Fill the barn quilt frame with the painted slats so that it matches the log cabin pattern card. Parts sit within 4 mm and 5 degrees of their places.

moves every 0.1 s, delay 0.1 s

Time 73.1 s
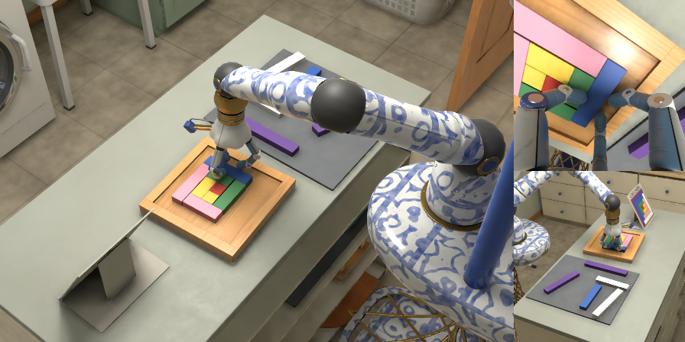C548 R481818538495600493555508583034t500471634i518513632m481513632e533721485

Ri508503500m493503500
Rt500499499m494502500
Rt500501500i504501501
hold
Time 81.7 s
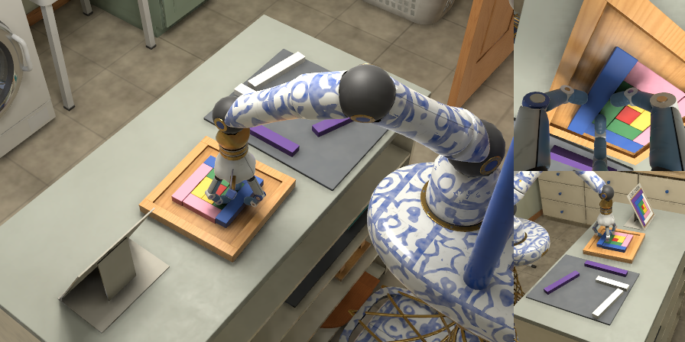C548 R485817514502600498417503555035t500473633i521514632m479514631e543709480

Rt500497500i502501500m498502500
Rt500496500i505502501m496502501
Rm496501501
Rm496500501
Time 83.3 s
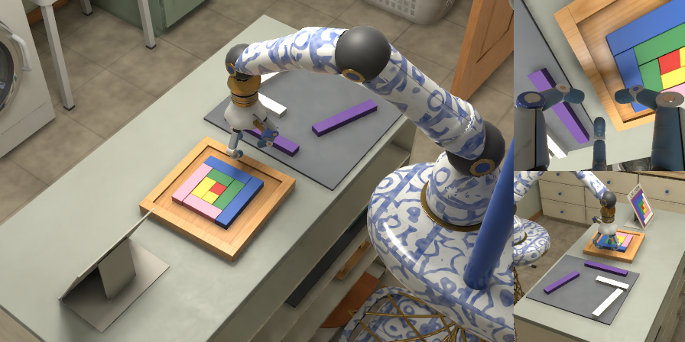C548 R491811550501600499400500491047t500468632i527516633m473516633e543706501

R506499564501462501500
R507499564501462502500
R507500563501464502500e500512541
R506502557501472501500
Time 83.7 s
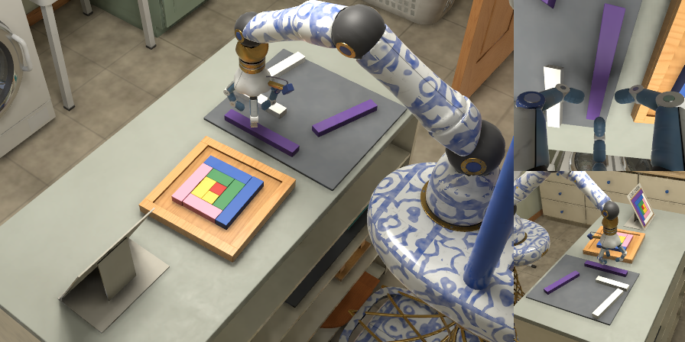C548 R495810577500600500420500441048t500468632i527516633m473516633e543709520

R505506549501481501500
R504510536501490501500
R503512524
R501509511
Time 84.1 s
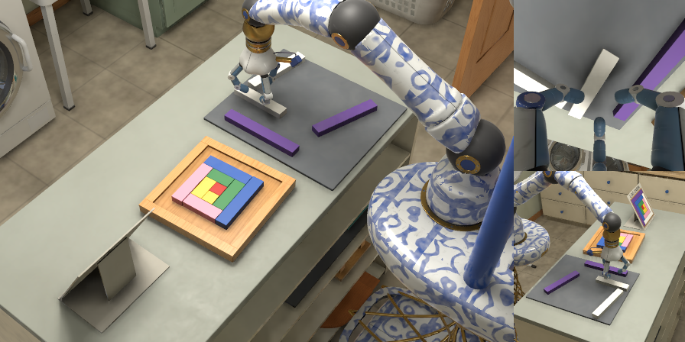C548 R498813595499600500436500423048t500468632i527516633m473516633e543715535

hold
hold
hold
R499504500
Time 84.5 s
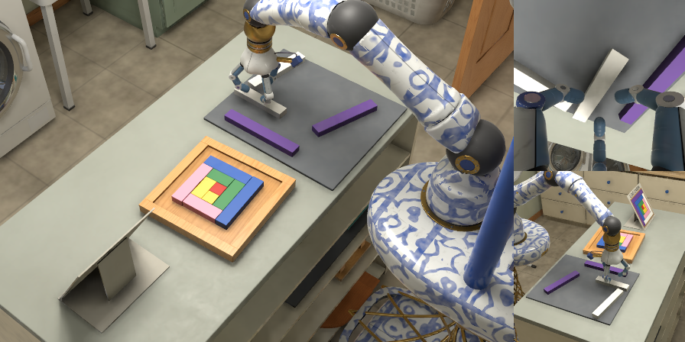C548 R498815597499600501436500423048t500468632i527516633m473516633e543717537

R498509500
R498513500
R498513500501500499500
R499510500
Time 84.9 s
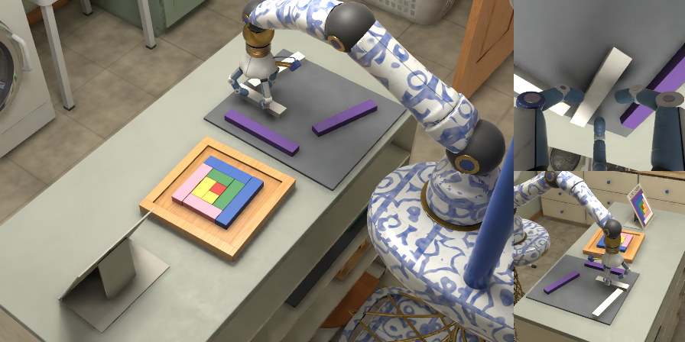C548 R498819597499600501436500423048t500468632i527516633m473516633e542719537

R500508500
hold
hold
R500500500
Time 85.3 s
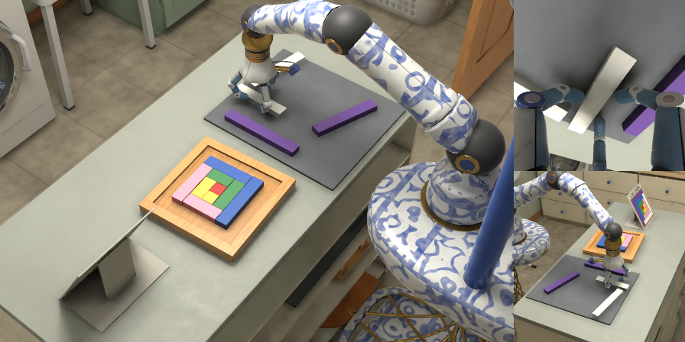C548 R497822597500600501436501423048t500468632i527516633m473516633e541721538

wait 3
Rt500505500i495497500m505497500
Rt500510500i491494500m510494500
Rt500510500i490494500m510494500
Rt500500501i496497500m504497500
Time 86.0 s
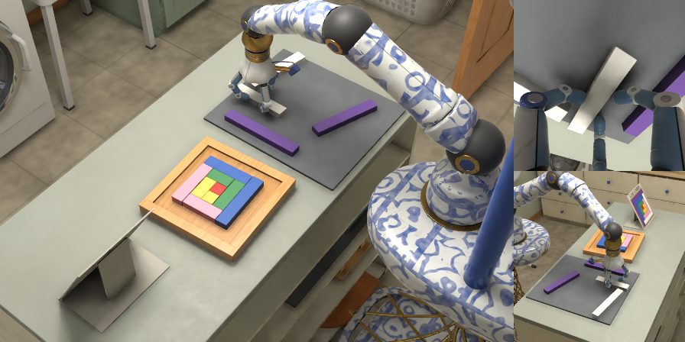C548 R497822597500600502436501423038t500473632i523514633m477514633e541721538

Rt500499499i502499499m505495499
Rt500502498i498497498m502496498
Rt500504498i497497498m502497498
hold
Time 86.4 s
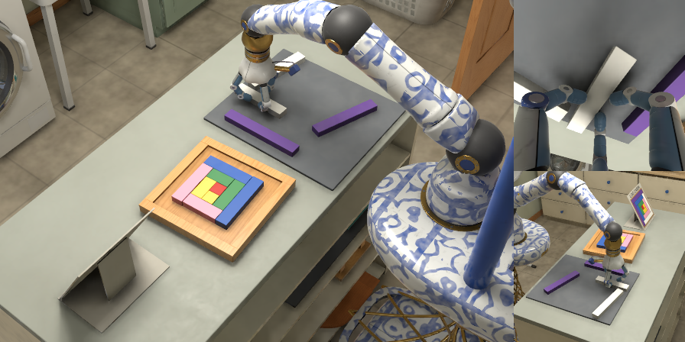C548 R497822597500600502436501423034t500472633i520512633m481512634e541721538

Rm502497498
hold
hold
R499490499
R498480495
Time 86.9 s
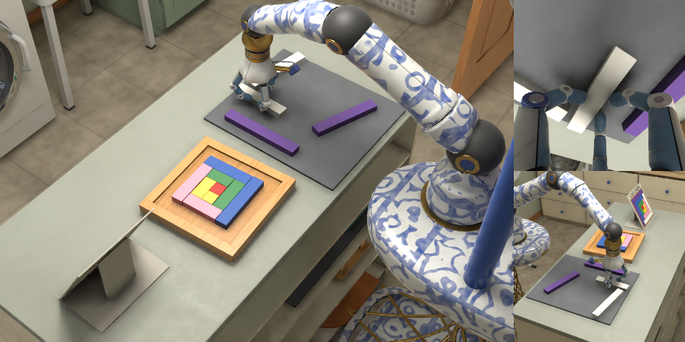C548 R497822597500600502436501423032t500472634i519512633m482512633e541721538

R495473483
R491473470500499500500
R485480455e500483469
R482490445500498499500e497487465
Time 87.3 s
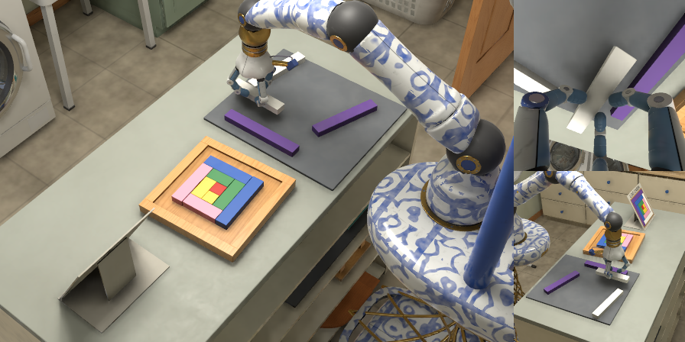C548 R495812591500600502437501423032t500472634i519512632m482512633e542715532

R480496439500498499500e497490464
R480496439500498499500i500497499m501497499
R480497439500498499500
R480497439500498499500
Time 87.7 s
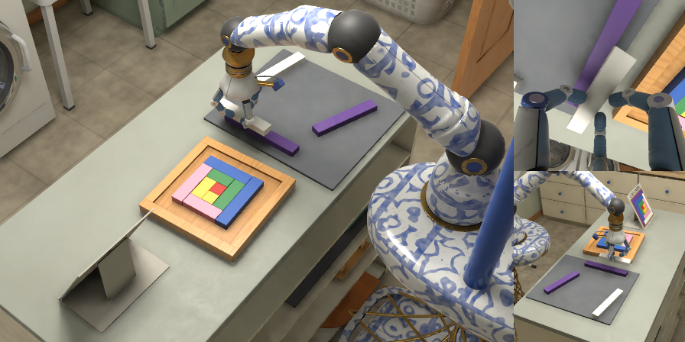C548 R486809567500600502439502421032t500472634i519512632m482512633e541710517

R480497439500498499500i498498499
R480497439500498499500e497501469
R480497438500497499500e496504469
R480497438e496506471
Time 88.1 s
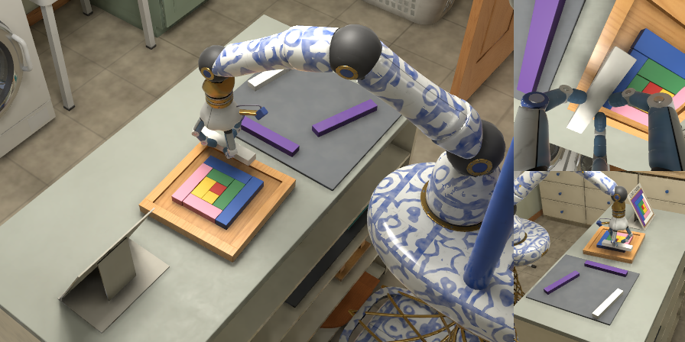C548 R476808542501600503441503419032t500472634i518512632m482512633e540709505

R480497440500498500500e496508473
R481498441500498500500e495510474
R482501446e494512477
R485505453
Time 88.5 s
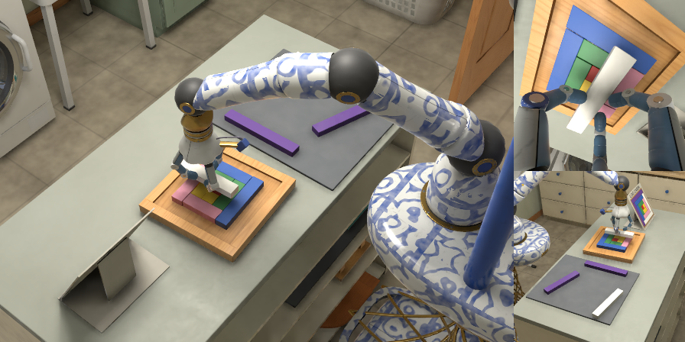C548 R466807517502600504444504418032t500472634i518512632m482512633e537712493

R489509465499499500500
R492511477
R496509489
R499503497
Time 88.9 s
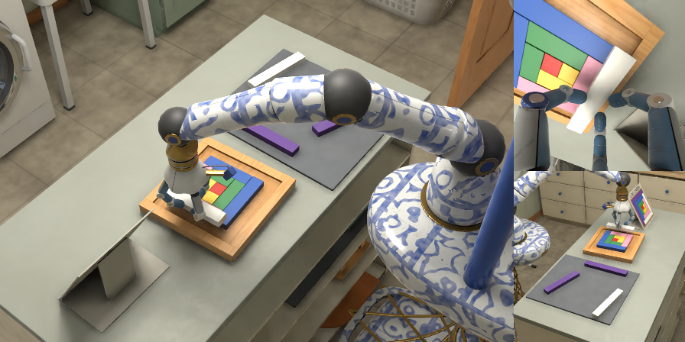C548 R461810501502600503445504417032t500472634i518512632m482512633e534718487

hold
hold
hold
hold
R500505500501500500500
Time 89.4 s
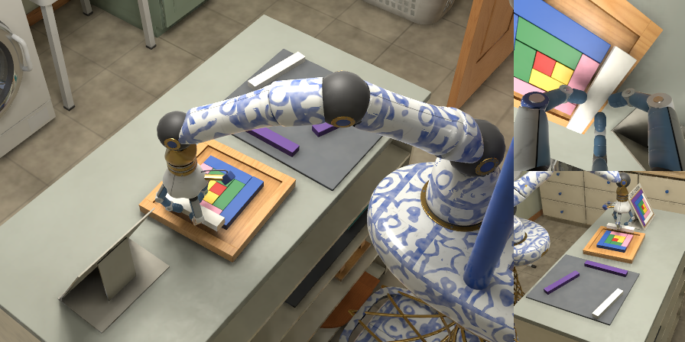C548 R460811501502600503445504417032t500472634i518512632m482512633e534718486

R499511499502500500500
R500512500
R501509501
R501505502
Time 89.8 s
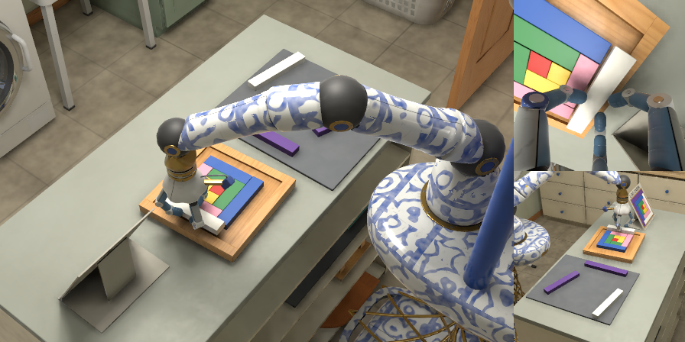C548 R460815500502600505445505417032t500472634i518512632m482512633e533720486

Ri500497499m502497498
R500500500
hold
Ri498498499m501498499
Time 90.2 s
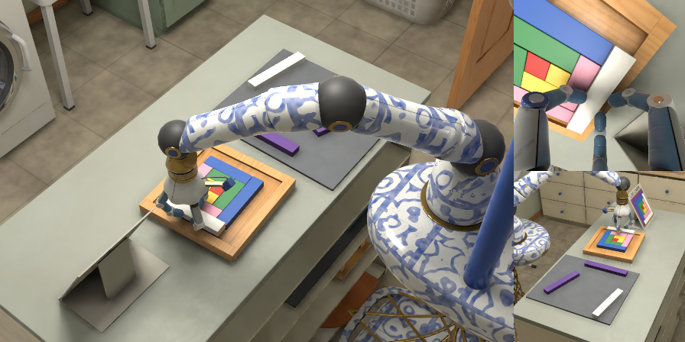C548 R460816501502600505445505417032t500472634i518512632m482512632e533720486

R501501500501500499500
R501502500502500498500
R500503499
R500503500
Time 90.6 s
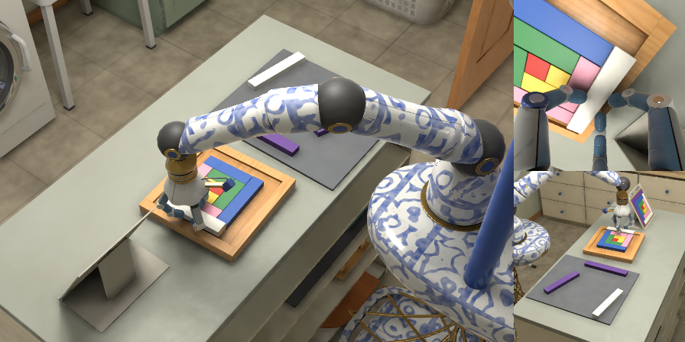C548 R460817501504600506445507417032t500472634i518512632m482512632e532721485

R500502500
hold
hold
hold
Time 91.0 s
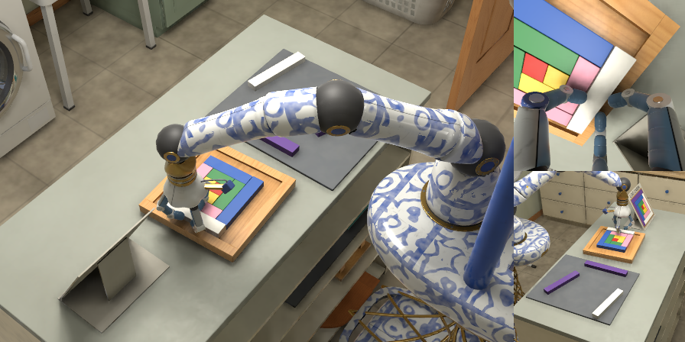C548 R460818501504600506445508417031t500472634i518512632m482512632e532722485

Rt500503498i500498499
Rt500501500i500499500m500499500
Rt500499500i501500500m499500500
Rt500498500i501501500m499501500
Rt500498500i502501500m498502500
Rt500495499i507504500m493504500
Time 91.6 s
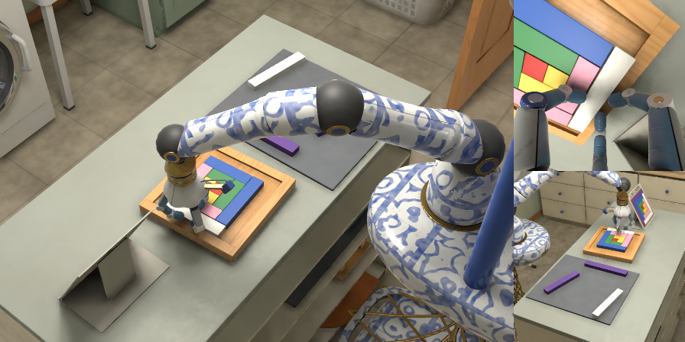C548 R460818501504600506445507417033t500471634i518513632m482513632e532722485

Rt500497499i508503500m492503500
Rt500499499
hold
hold
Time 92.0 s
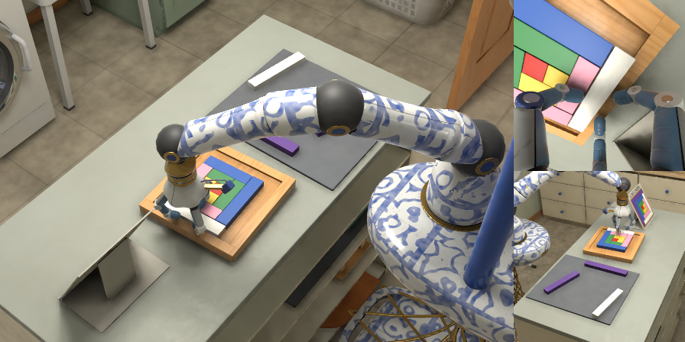C548 R460818501504600506445507417046t500468633i526516632m474516632e532722485

Rt500501500
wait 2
R503491508t500499500i501500500m499500500
R506482518500502500500
R511482533500510501500
R515489545500518502500e508484513
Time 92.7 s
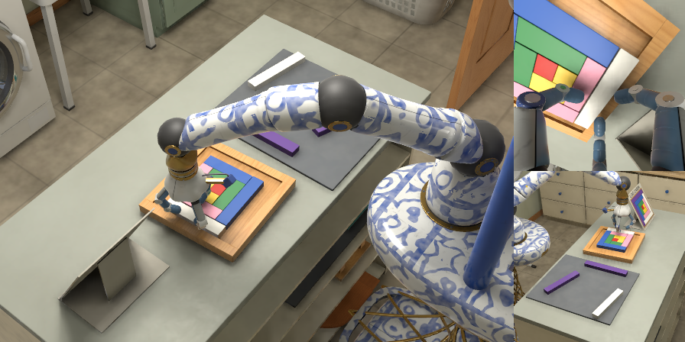C548 R462814504504600506444507418047t500468633i527516632m473516633e533719487

R518495554500524502500e506487515
R520497559500528502500
R520498561500529502500
R520499561500529501500
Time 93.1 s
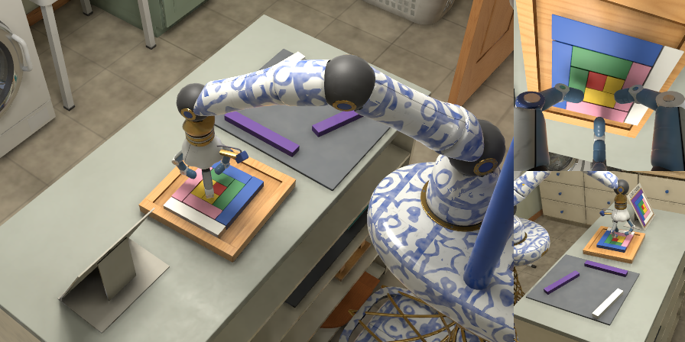C548 R470811525502600505421505439048t500468633i527516632m473516633e537713493

R520499561500528501500
R520499561500528501500e499501522
R520498561500529502500e498503523
R520499560500529502500e497505525
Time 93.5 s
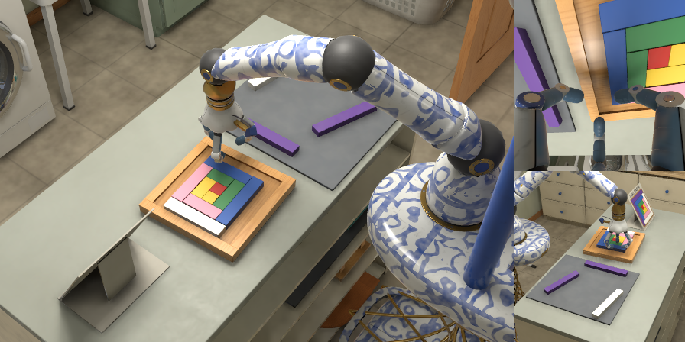C548 R479811550502600504403503477048t500468633i527516632m473516633e537712504

R520499561500528501500
R520499561500528501500
R520499561500529501500
R520499561500529502500
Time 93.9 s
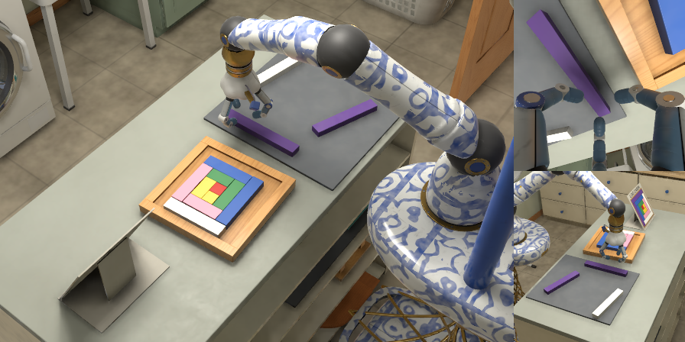C548 R489810575501600503402501518048t500468633i527516632m473516633e536715516

R520499562500528502500
R520499561500528501500e500521537
R520499561500528501500e502525539
R519500559500526501500e506526542
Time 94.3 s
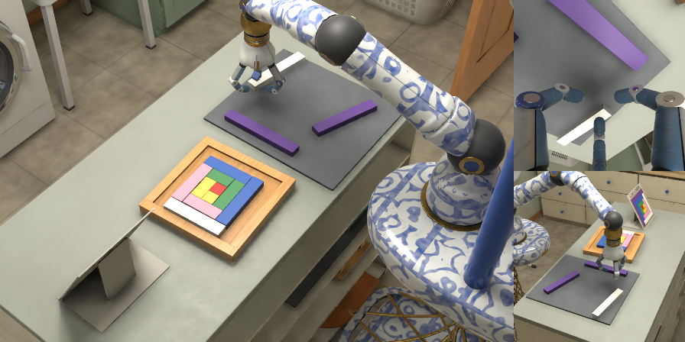C548 R499810600501600502418500557048t500468633i527516632m473516633e537722531

R518502555500517501500e510526542
R515506547500507501500e512526538
R511510534
R508513523
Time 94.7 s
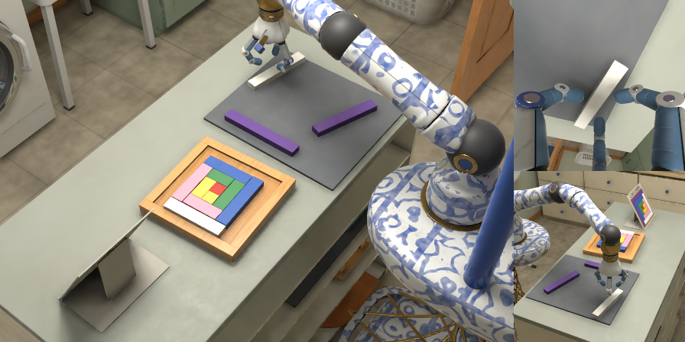C548 R507811622500600501435500576048t500468633i527516632m473516633e541734549

R504509511
R501503504
hold
hold
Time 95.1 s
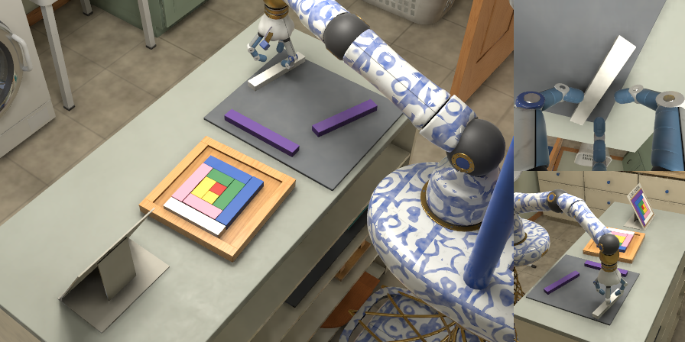C548 R509815628500600501435499576048t500468633i527516632m473516633e543739554

R500505500
R499510500500500501500
R499514500
R499514501500499501500
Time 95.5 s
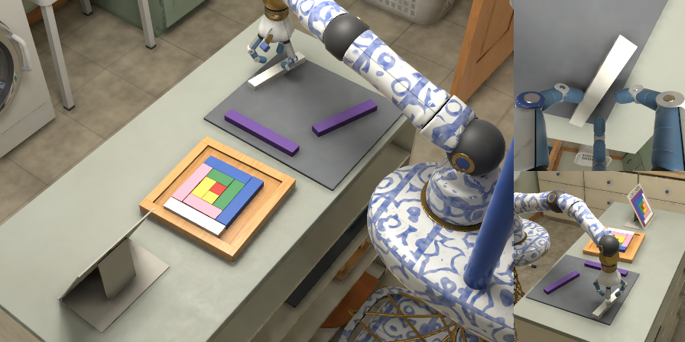C548 R509817628499600501435499576048t500468633i527516632m473516633e543739554

R500512500
R500509500
hold
hold
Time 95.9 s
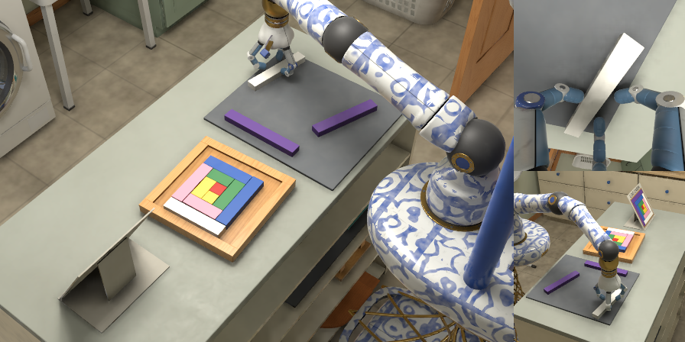C548 R509822628499600501434498575048t500468633i527516632m473516633e543741555

hold
Rt500503500i498499500m502499500
Rt500508500i493496500m507496500
Rt500511500i490494500m510494500
Rt500507500i490494500m510494500
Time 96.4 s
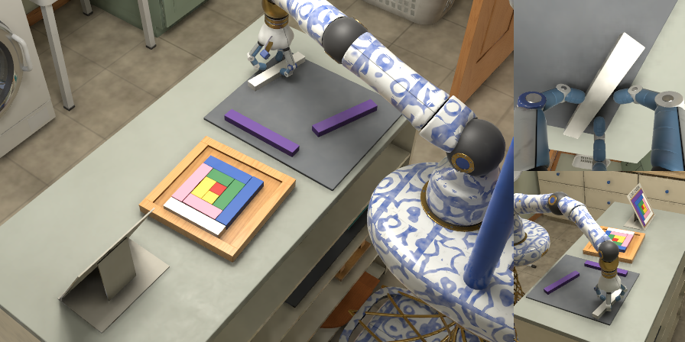C548 R509822629499600501434498575046t500469633i526515632m473515633e543741555

Rt500502498i500499498m501499498
Rt500503497i501498497m499498497
Ri502499498m498499498
hold
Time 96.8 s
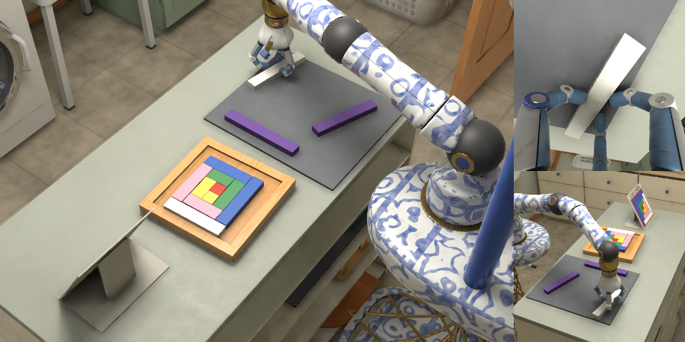C548 R509822629499600501434498575034t500473633i520514632m480514632e543742555

hold
R500490498
R498480495
R493473486
